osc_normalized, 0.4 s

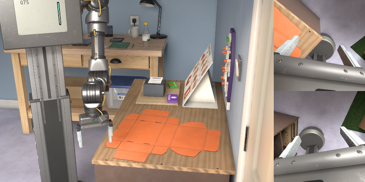R 558 -297 188, 0 0 -100, 0 -100 0, 110. L 506 139 95, 0 0 -100, 0 -100 0, 110. Base. Camera 1737 -56 785, -89 27 -36, 30 96 -2

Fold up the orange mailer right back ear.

[0.001, 0.012, 0.000, 0.000, 0.000, 0.000, -1.00, -0.006, 0.006, 0.002, 0.000, 0.000, 0.000, -1.00, 0.001, 0.000, 0.237]
